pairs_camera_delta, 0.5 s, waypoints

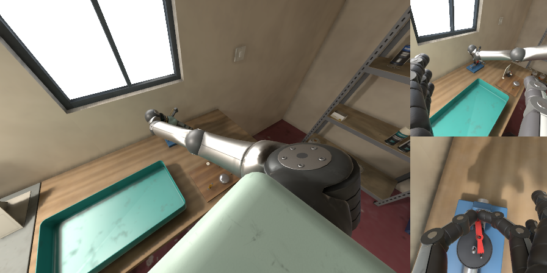R -157 -68 911, 50 15 85, 72 47 -51, 0, tips 0 -10 143, 23 78 145, 0 6 144, -23 77 145. L -442 155 143, 33 -57 75, 94 21 -26, 126, tips 0 76 145, 23 -74 147, 0 -74 147, -23 -74 147. Base. Head -42 47. Camera 710, 0 -68 -73

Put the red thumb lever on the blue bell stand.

R: position x=-1 y=+3 z=+4 rotation rx=-0.2 ry=-0.1 rz=-0.2 thumb thumb_x=+0 thumb_y=+10 thumb_z=-4 middle middle_x=+0 middle_y=-14 middle_z=-7 ring ring_x=+0 ring_y=+0 ring_z=+0 | L: position x=+0 y=+0 z=+0 rotation rx=+0.0 ry=+0.0 rz=+0.0 | base forward=+0 left=+0 turn_left=+0.0 | head pan=+0.1 tilt=+0.0
